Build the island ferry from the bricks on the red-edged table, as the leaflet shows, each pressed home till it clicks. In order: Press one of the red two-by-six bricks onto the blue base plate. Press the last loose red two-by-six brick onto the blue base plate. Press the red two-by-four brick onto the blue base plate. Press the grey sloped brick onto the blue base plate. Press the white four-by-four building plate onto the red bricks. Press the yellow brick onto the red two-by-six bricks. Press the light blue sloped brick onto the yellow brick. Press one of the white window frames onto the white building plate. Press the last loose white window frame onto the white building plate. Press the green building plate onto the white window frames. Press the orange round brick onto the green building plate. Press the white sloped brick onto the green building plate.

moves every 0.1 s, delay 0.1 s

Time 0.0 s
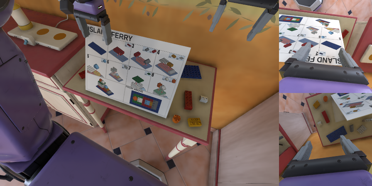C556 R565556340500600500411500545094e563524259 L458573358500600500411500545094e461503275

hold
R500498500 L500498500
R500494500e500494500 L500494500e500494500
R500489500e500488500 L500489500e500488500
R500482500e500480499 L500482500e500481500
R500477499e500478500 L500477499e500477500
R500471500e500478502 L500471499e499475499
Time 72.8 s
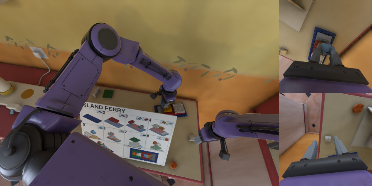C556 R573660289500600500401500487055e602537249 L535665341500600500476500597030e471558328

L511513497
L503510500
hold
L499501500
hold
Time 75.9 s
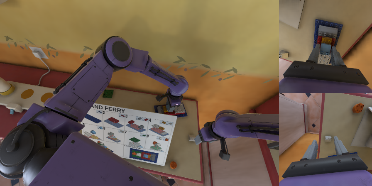C556 R573660288500600500401500487055e602537248 L542672340500600500487500599038e478565326

L499489499
L496481500500502500500e489487503
L484479500500512500500
L469484499500523500500
L460491499500532500500
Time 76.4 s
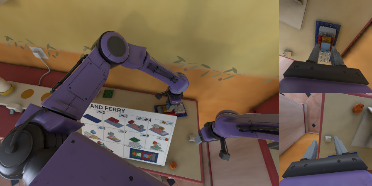C556 R573660289500600500401500487055e602537249 L540667340500600500492500600038e474561327

L458495499500537500500
L459498499500539500500e458498510
L460499498500540500537e457502509
L461500498500540501500
L461500498500539501500
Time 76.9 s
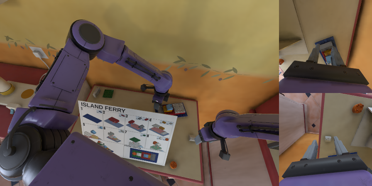C556 R573660289500600500401500487055e602537249 L522664339501600500547499588038e456557331

L460501498500539501500
L460502498500539500500e458505500
L460503498500540500500e457507498
L460503499499539501500e458508496
L459503499500539501500e458506493
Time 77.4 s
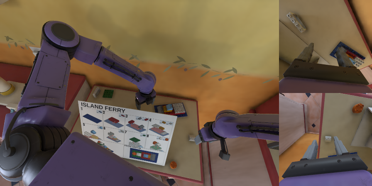C556 R573660289500600500401500487055e602537249 L504665338501600501590499543075e437559332

L459503499500538501500e458507491
L458504498500537500500
L458506498500534500500
L461508498500526500500
L465509498500518501500
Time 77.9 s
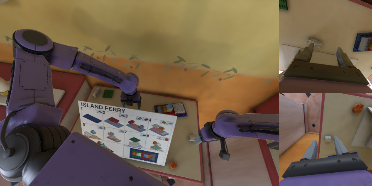C556 R573660289500600500401500487055e602537249 L485666337501600500599499484075e417562327

L476510499500509501500
L487511500
L495508500500501500500
L499504500
L500501500500500500500
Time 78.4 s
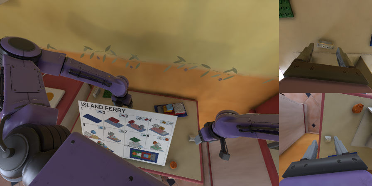C556 R573660289500600500401500487055e602537249 L475671337500600500595500468075e409565323

hold
hold
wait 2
L500507499
L500514498e506507504
L500520498e507510505
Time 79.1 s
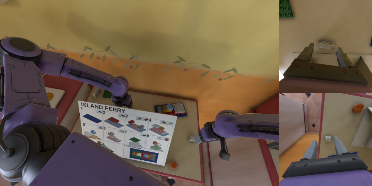C556 R573660289500600500401500487055e602537249 L474672337500600500595500468075e409565324

L501519499
L500515500
L500508500
hold
hold
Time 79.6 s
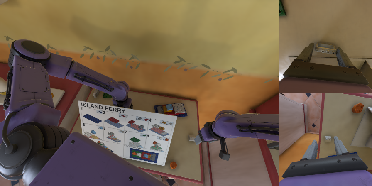C556 R573660289500600500401500487055e602537249 L474679336500600500595500468075e412569326

hold
L501500500500500500476
hold
hold
hold
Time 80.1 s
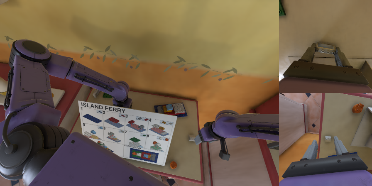C556 R573660289500600500401500487055e602537249 L475679336500600500595500468063e413569326

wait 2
L503490500
L509480500500499500500
L525471500500497500500
L542469499500494500500e529485511
L555471499500491501500e543486515
L561475499500490500500
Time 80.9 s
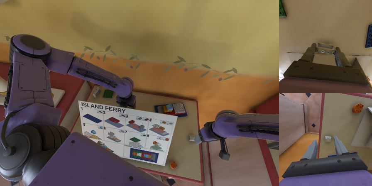C556 R574660289500600500401500487055e603537249 L483670337500600500596500472063e417564327

L563480499500489500500
L564482499500489499500
L564485499500488499500e557494504
L565487499500488499500e556500501
L566489500500488500500e556502497
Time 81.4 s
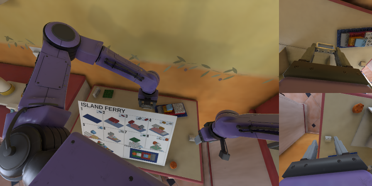C556 R573660289500600500401500487055e602537249 L511661336500600500599500489063e442559332

L566491500500489500500e556506494
L566494500500489499500e556509490
L566497499501490499500e555513486
L565502499501492499500e554519482
L560508500501494499500
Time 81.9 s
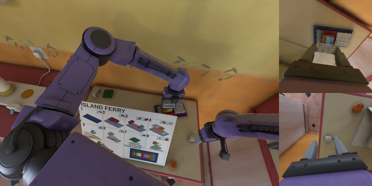C556 R573660289500600500401500487055e602537249 L542657336499600500600501507063e469562329

L542520501501496499500
L523529501
L508529501
L501522502
L498512502
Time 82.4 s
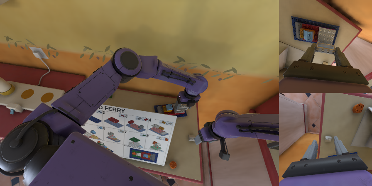C556 R573660289500600500401500487055e602537249 L559666336500600500599500514063e485574322

hold
hold
hold
hold
hold
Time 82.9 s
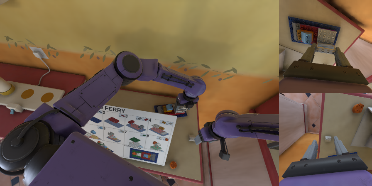C556 R573660289500600500401500487055e602537249 L559669336500600500599500513063e486575322

hold
L500500500
hold
hold
L500500500
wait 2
L499501499
L499502498
hold
L499502499
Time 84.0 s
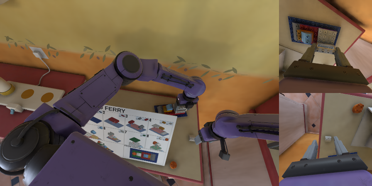C556 R573660289500600500401500487055e602537249 L559669336500600500599500513063e486575322

L499503500
L499505500
L500506500
L500508500
L500509500
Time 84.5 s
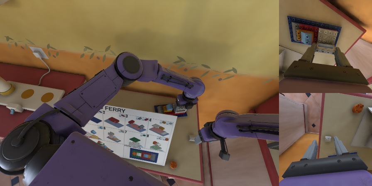C556 R573660289500600500401500487055e602537249 L559671336500600501599500514063e486576322

L500509500499500500500
L500508500
hold
hold
hold
hold
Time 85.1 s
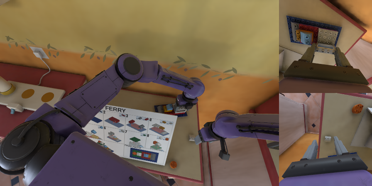C556 R574660289500600500401500487055e603537250 L559671336500600500599500514063e487577322

L500504500
L500501500500500500514
L500500500500500500508
hold
hold
L499497499
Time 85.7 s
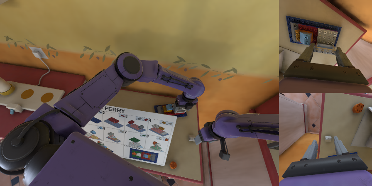C556 R573660288500600500401500487055e602537249 L559671336500600500599500514071e486576321

L500488500e496496503
L497478501
L483470505499497500500
L466469509499494500500
L450477514500490500500
